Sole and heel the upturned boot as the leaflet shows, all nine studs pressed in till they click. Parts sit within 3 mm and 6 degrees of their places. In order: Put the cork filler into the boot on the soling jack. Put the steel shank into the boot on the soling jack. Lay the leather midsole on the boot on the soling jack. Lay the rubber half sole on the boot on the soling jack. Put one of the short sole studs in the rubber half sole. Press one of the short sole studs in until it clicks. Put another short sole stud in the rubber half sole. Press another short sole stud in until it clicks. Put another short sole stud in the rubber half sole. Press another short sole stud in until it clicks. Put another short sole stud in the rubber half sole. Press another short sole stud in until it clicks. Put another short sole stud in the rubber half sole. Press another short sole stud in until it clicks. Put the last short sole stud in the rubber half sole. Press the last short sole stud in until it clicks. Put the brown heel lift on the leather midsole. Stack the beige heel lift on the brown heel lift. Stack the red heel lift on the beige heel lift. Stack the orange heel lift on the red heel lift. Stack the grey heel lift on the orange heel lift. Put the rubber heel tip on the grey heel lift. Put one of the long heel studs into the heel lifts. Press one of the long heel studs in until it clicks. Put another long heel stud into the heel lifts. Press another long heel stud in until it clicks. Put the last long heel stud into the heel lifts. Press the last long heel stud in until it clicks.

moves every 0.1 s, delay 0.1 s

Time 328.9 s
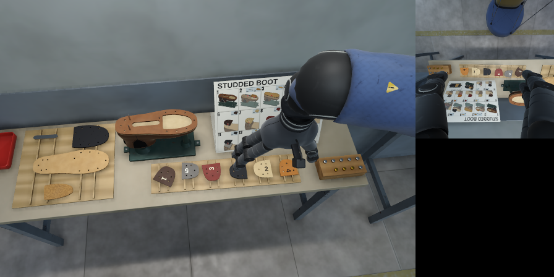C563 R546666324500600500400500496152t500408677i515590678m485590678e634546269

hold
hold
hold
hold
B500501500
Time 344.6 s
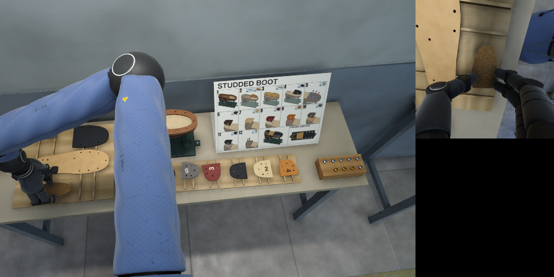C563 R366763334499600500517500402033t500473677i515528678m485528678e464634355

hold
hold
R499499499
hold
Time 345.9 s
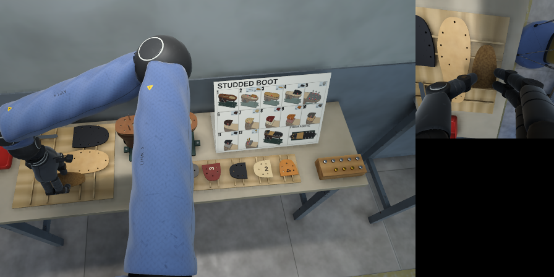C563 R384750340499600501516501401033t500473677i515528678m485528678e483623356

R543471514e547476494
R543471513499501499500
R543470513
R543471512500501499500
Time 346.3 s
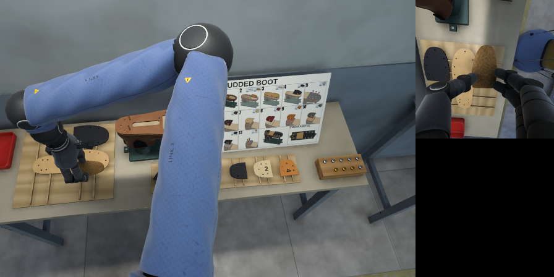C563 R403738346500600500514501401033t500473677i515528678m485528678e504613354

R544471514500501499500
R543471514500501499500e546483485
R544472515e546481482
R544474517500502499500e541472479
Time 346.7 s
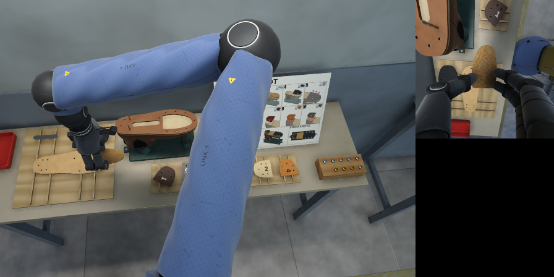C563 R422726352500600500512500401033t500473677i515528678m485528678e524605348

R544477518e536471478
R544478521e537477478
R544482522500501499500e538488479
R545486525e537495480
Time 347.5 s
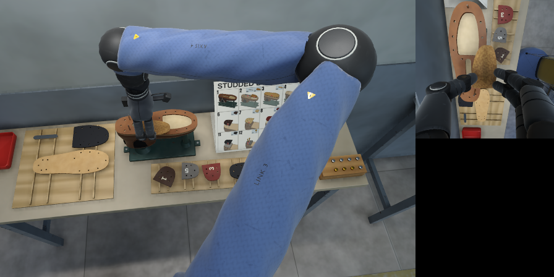C563 R460712373500600500508500400033t500473677i515528678m485528678e555593331

R531509523501501499500e514509494
R520512515
R509512507
R501508501
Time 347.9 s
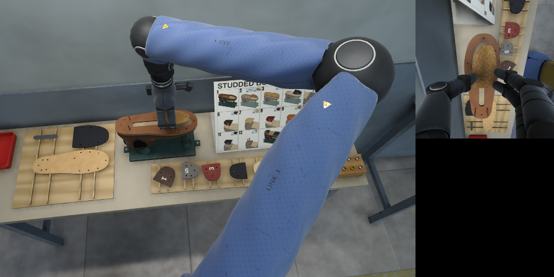C563 R474716383500600500507500400033t500473677i515528678m485528678e561596328

R499503499
hold
hold
hold
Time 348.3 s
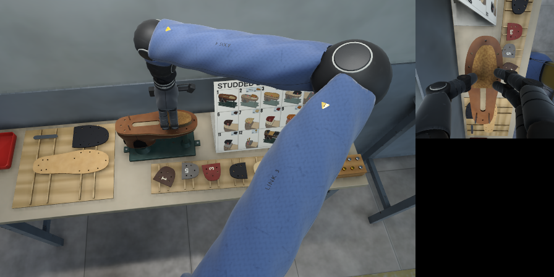C563 R474718384500600500507500400033t500473677i515528678m485528678e561597328

R498503499
R498507500
R499510500500500499500
R499509500
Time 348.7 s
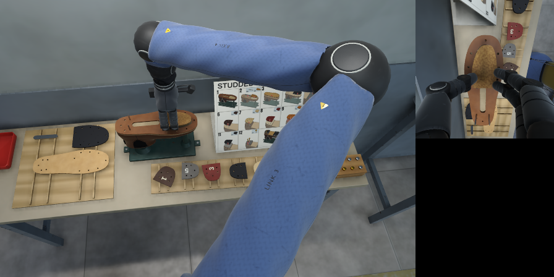C563 R474720384500600500507500400033t500473677i515528678m485528678e561598329

hold
R499500499
hold
hold
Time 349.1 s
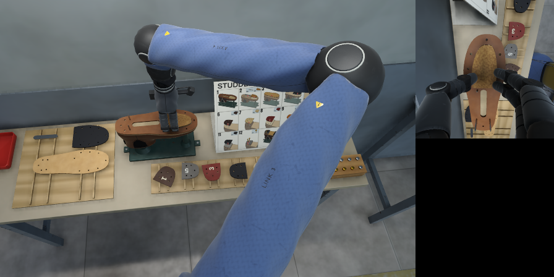C563 R474723385501600500507500400033t500473677i515528678m485528678e560600330

R499500499500500499500
R499501499
R499502499
hold
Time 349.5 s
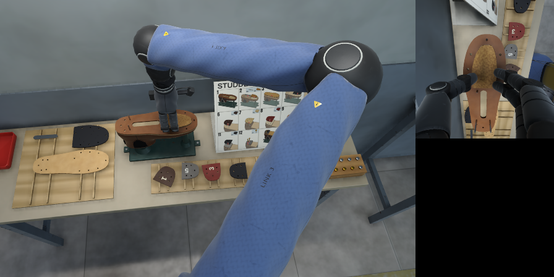C563 R474724385502600500507500400033t500473677i515528678m485528678e559600330

R500500498
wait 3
Rt500506498i500496499
R499498499t500501499i500499499m500499500
Rt500496500i500502500m500502500
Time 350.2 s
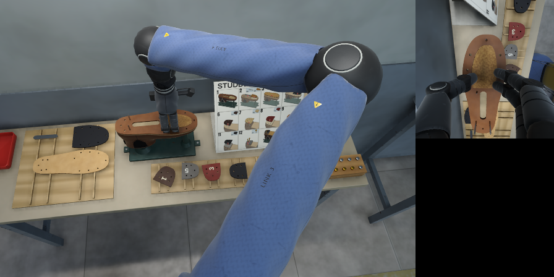C563 R474724384502600500507500400033t500473677i515528678m485528678e559600330

Rt500494500i500503500m500503500
Ri500504500m500504500
Rm500502500
Ri500501500
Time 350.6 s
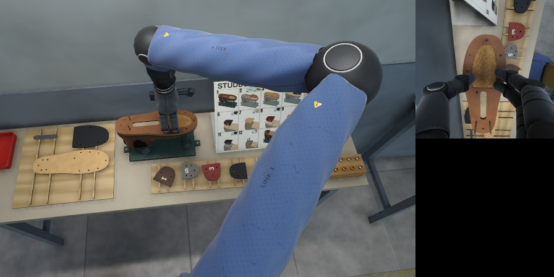C563 R474724385502600500507500400040t500468677i515531678m485531678e559600330

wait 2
R499498499
R499495499
R499490499
R499486498
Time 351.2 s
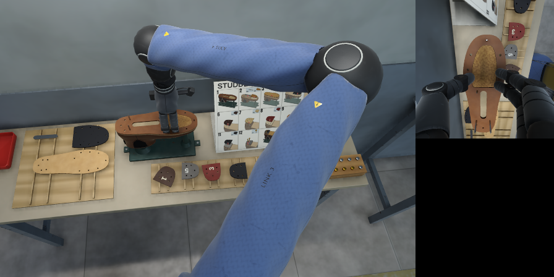C563 R474723385502600500507500400042t500467677i515532678m485532678e559600330

R499485498
R499487499
hold
hold
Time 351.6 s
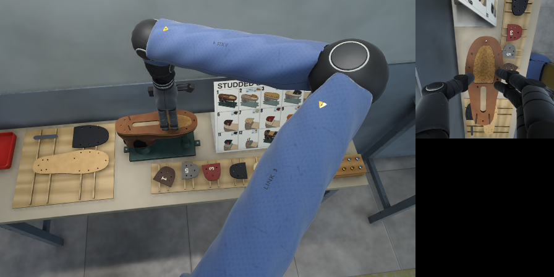C563 R474718384502600501507500400042t500467677i515532678m485532678e560598329

hold
Rt500497501i500503501m500503501
Rt500484505i500517505m500517505
Rt500467506i500534505m500532505
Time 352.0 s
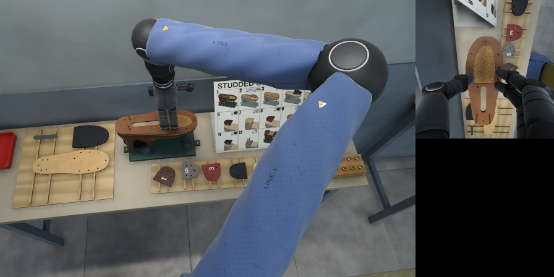C563 R474718385502600500507500400045t500465677i515533678m485533678e560597329

Rt500449500i500550500m500549500
Rt500457496m500544496
Rt500475495i500527495
Rt500487496i500513497
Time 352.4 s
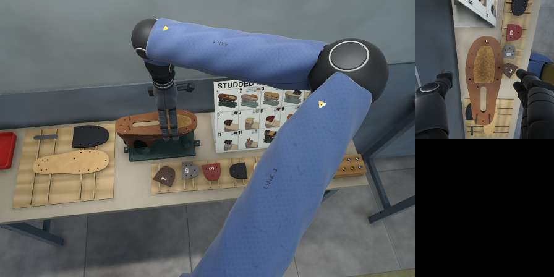C563 R474718384502600500507500400145t500415679i515582681m485583680e560597329

Ri500506498
hold
R496498499t500509500i500492500m500492500e494498503
R490498499t500513500i500489499m500489499
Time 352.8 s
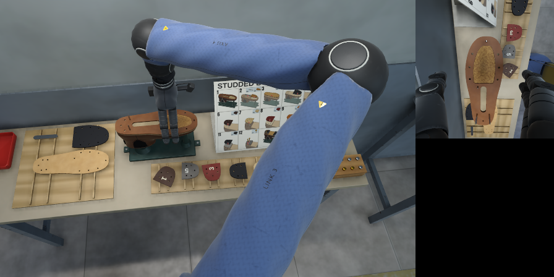C563 R474718384502600500507500400152t500407677i515590678m485590679e560597329

R480498498i500489499m500490499
R468499497499500500500t500509499i500490499m500491499
R457499497t500507500i500489500m500489500
R448499497498499500500t500507500i500488500m500488500e459500522
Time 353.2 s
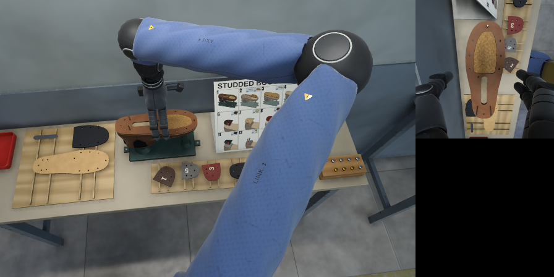C563 R462718384502600499507499400128t500423677i515573678m485574678e550597335

R444498497t500507500i500488500m500488500e455500522
R443498497t500507500i500495500m500495500e456501520
R444500496499500500500t500507500i500495500m500495500e456504519
R443501496t500507500i500497500m500496500e454506518
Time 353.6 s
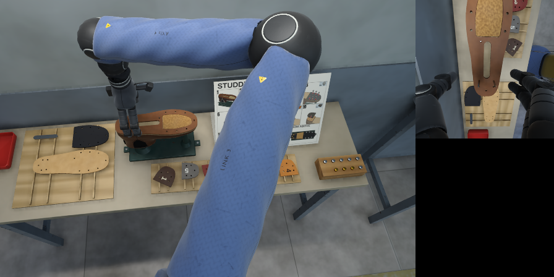C563 R441719383503600498508497400111t500430677i515564678m485564678e535596342

R443503497499500501500t500497500i500498500m500498500e453509517
R443507497498499501500t500501500i500495500m500495500e453509515
R443510496t500503500i500499500m500499500
R445513497t500506499
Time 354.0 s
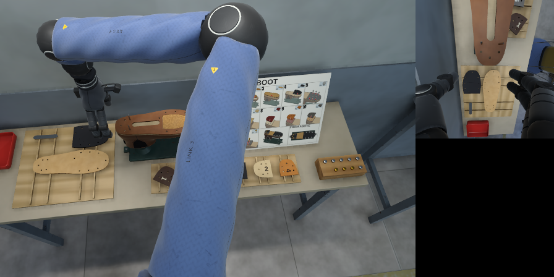C563 R417721382502600495509494401106t500432677i515560678m485560678e514598349

R447515496499500501500t500504500i500499500m500499500
R447518497t500502500i500501500m500501500
R448521497499499501500
R449524497e450520505
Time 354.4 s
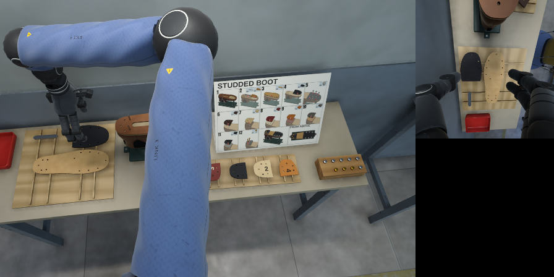C563 R395729381502600493509493401100t500437677i515560678m485560678e493605353

R450526496499500500500
R450527496
R452529497500499501500
R453529498500499501500
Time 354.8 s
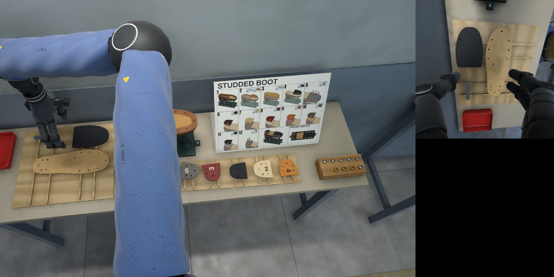C563 R374740379502600490509490401101t500438677i515560678m485560678e471613354

R453529497
R452529497500500501500
R457529497500500501500
R466530498500500501500e460525489
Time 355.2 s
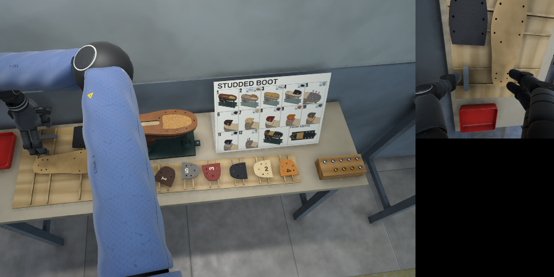C563 R354753378502599488510488401101t500438677i515560678m485561678e450625352

R478525499e472519491
R490518499e486516496
R499510499
hold
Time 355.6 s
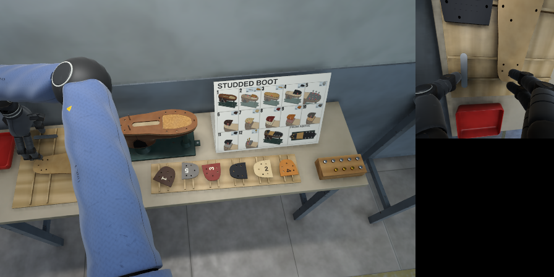C563 R346763378501599488510488401101t500438677i515560678m485561678e438633349

hold
R499499499
hold
R499501501
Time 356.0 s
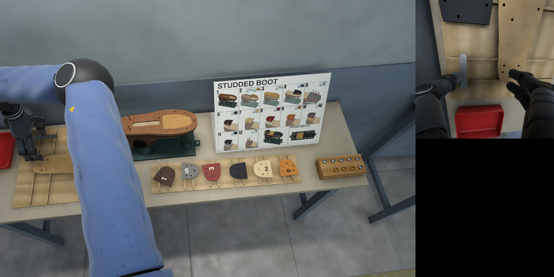C563 R346764378501599489510489401101t500438677i515560678m485561678e439634349

R500503504
R500506504
R499509504
R499509502500501499500
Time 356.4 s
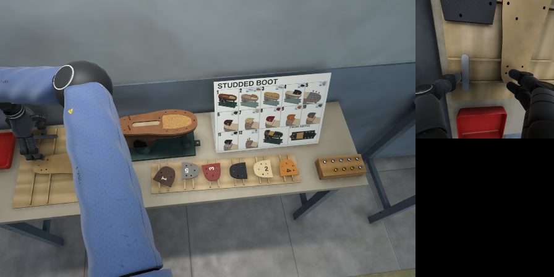C563 R346766380501599489510489401101t500438677i515560678m485561678e438636348

R499508501
R500505497500500500500
R501502492
R501499488
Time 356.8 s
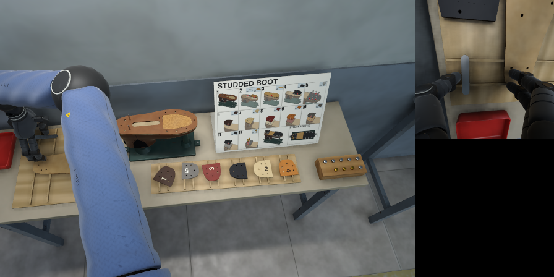C563 R345769380501599488510488401101t500437677i515560678m485561678e436638348

R501499485
R501499485
R501499486
R500496491
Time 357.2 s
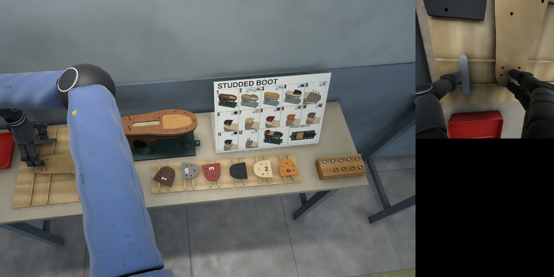C563 R346769374501599489510489401101t500437677i515560678m485561678e439638349

R500491497
R500487501
R500486501
R500489499
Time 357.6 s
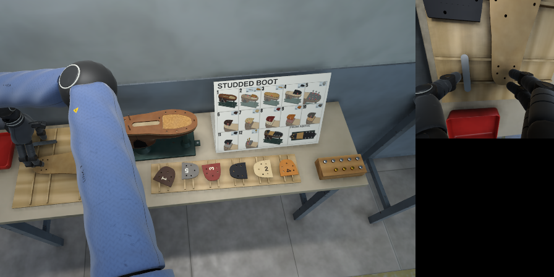C563 R346765373501599488510488401101t500437677i515560678m485561678e440635349

R500493499
hold
hold
hold
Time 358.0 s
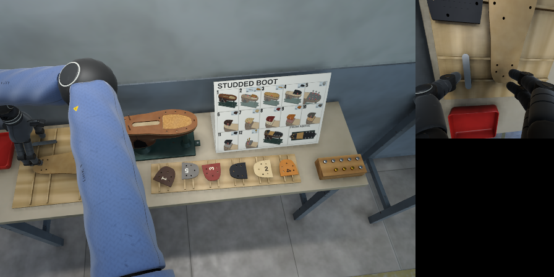C563 R346764373501599488510488401101t500437677i515560678m485561678e440634349

R500500500501500500500t500508500i500491500m500492500
R500500501t500512500i500488500m500488500
R500500501i500488500m500488500
R500500501501499500500t500507500i500488494m500488495
R500500501t500504500i500488488m500488489
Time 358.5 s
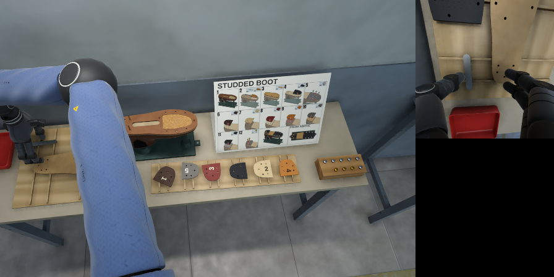C563 R346764374501599489510489401081t500447677i515550678m485551678e440635349

R500499502502499500500t500509491i500487483m500487483
R500499502t500511486i500489487m500489486
R500500501501500499500t500512483i500490493m500490492
R500501503502499499500t500511489i500490498m500490498
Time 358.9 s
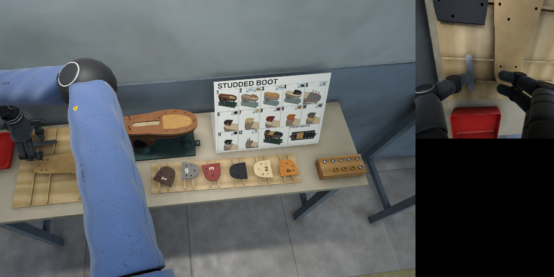C563 R346765375501600491511491401055t500457670i515534662m485535662e440634349

R500501504i500495500m500495500
R501501505503499500500t500505498i500495500m500495500
R501502505503499500500t500504500i500496500m500496500
R501502505503498499500t500506500
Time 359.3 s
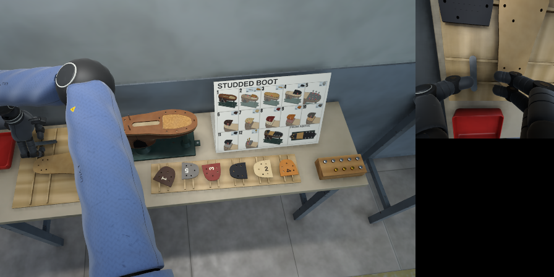C563 R347766377502600494512493401036t500468658i515526660m485527660e439634349

R501501505503498499500t500503500i500500499m500500499
R500501504503499499500t500503499i500499499m500499499
R500501504503499500500t500499500i500499500m500499500
R500501503502499500500t500501500i500498500m500498500
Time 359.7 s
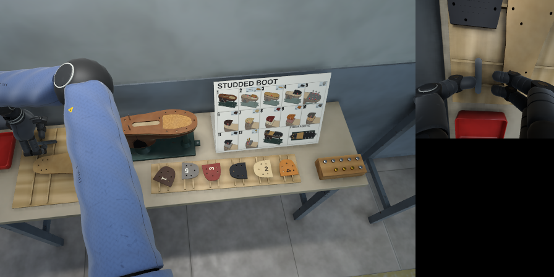C563 R347767380503600498514497401029t500473658i515523659m485524660e438634349

R501501502t500503499i500496499m500496499
R500501501501500500500t500501500i500500501m500499500
R500501501t500503500i500499500m500499500
R500500501501499499500t500501501i500502501m500502501
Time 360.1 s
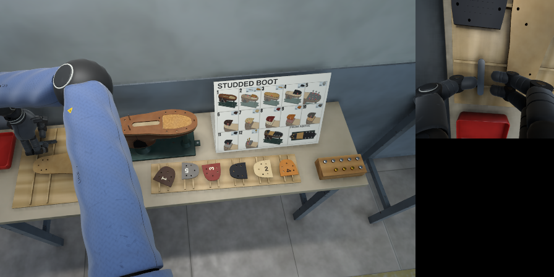C563 R347768382503600500515499401024t500475658i515521659m485521659e438634348

R500501501502499499500
R500501501
R501501501
hold
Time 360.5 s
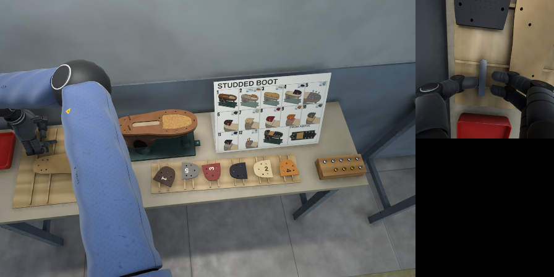C563 R347769382504600502516501401024t500476659i515522660m485523660e437635348

hold
hold
R500503501500499502500
R500508502499499504500
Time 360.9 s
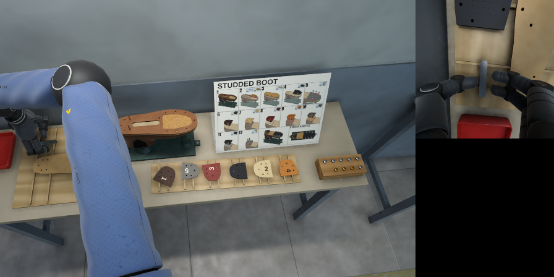C563 R347769383504600502516501401025t500476659i515522660m485523660e437635348

R500510502
R500509500500500502500
R499506499500500501500
hold
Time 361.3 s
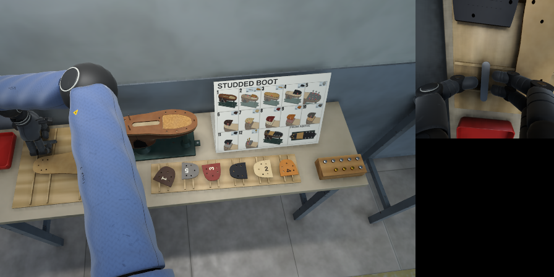C563 R347774384500600501517501401025t500476659i515522660m485523660e440639349

R500499499
hold
hold
hold
Rt500506500i500495500m500495500
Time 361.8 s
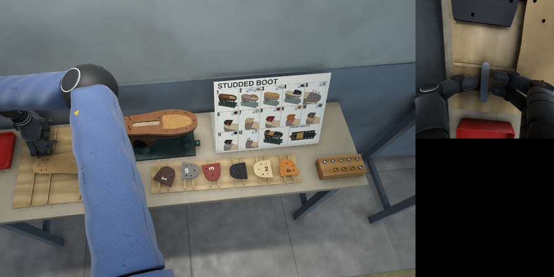C563 R347774384500600500517500401025t500476659i515522660m485523660e440639349

hold
Ri500495500m500495500
Rt500503500i500495500m500495500
Rt500503500i500495500m500495500
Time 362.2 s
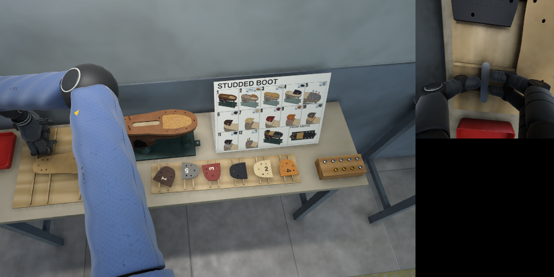C563 R347774384500600500517500401014t500481659i515518660m485518660e440639349

Ri500495500m500495500
Rt500504500i500495500m500495500
Rt500499500i500499500m500499500
Rt500501498i500498499m500499499
